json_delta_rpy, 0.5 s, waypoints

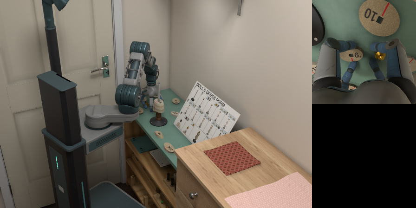R 535 68 17, 0 0 -100, 72 70 0, 57, tips 0 -41 157, 35 0 157, 0 35 156, -42 0 157. Base. Camera -999 -1467 1300, 62 60 -50, 70 -71 0

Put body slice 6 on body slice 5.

{"arm": {"position": {"x": -1.2, "y": -0.6, "z": 26.7}, "rotation": {"roll": 0.1, "pitch": 0.0, "yaw": -3.0}, "grip": 0.19, "thumb": {"thumb_x": 0.0, "thumb_y": 11.7, "thumb_z": -3.6}, "index": {"index_x": -11.4, "index_y": 0.0, "index_z": -4.4}, "middle": {"middle_x": 0.0, "middle_y": -11.4, "middle_z": -4.4}, "ring": {"ring_x": 18.9, "ring_y": 0.0, "ring_z": -5.4}}}
